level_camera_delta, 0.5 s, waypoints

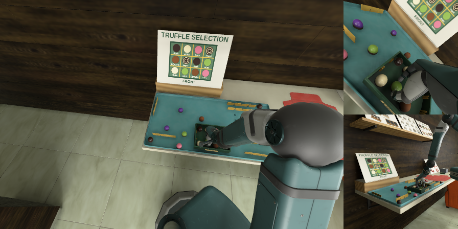R 201 764 305, -1 99 -15, 4 15 99, 18, tips 15 23 124, 15 69 125, 6 44 65. Base. Head 55 58. Camera 797, 0 85 53, 100 0 0

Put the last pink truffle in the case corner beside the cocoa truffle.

R500495496463500502500t500501500i500500500m500500508 B500500499 E499500
